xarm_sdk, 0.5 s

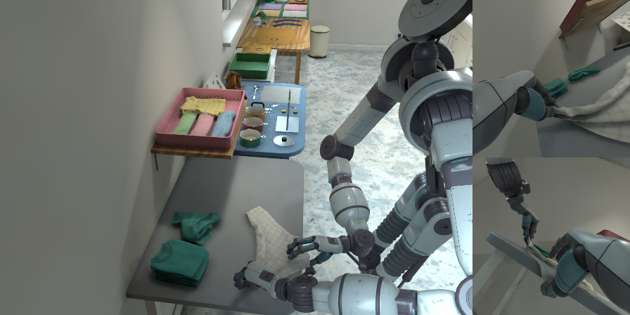R 398 236 745, 79 22 -57, 55 17 82, 67, tips 21 15 153, 30 100 154, 6 103 154. L 571 405 793, 46 -29 -84, -82 23 -53, 0, tips 17 -57 153, 32 -63 155, 3 -65 156. Base. Camera 456 1285 1892, 13 -82 -56, -99 -15 -1
right.set_servo_cartesian([397.7, 235.9, 744.7, 124.9, 0.5, 106.2])
right.set_gripper_position(475)
right.move_thumb(21.1, 14.6, 153.1)
right.move_index(29.9, 100.1, 154.3)
right.move_middle(5.9, 103.0, 154.3)
left.set_servo_cartesian([571.4, 404.5, 793.0, -148.0, -7.7, -110.8])
left.set_gripper_position(0)
left.move_thumb(16.7, -56.6, 152.5)
left.move_index(32.2, -62.6, 154.7)
left.move_middle(2.6, -64.8, 156.4)
base.move(0.0, 0.0, 0.0)

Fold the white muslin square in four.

right.set_servo_cartesian([386.7, 235.0, 752.9, 125.2, 0.5, 106.2])
right.set_gripper_position(220)
right.move_thumb(22.6, 39.0, 150.2)
right.move_index(29.9, 84.0, 152.4)
right.move_middle(5.9, 93.4, 153.2)
left.set_servo_cartesian([571.3, 404.6, 792.9, -148.0, -7.6, -110.7])
left.move_thumb(25.6, -87.8, 138.0)
left.move_index(28.4, -41.9, 145.1)
left.move_middle(6.8, -49.7, 148.7)
base.move(-0.1, 0.0, 0.0)
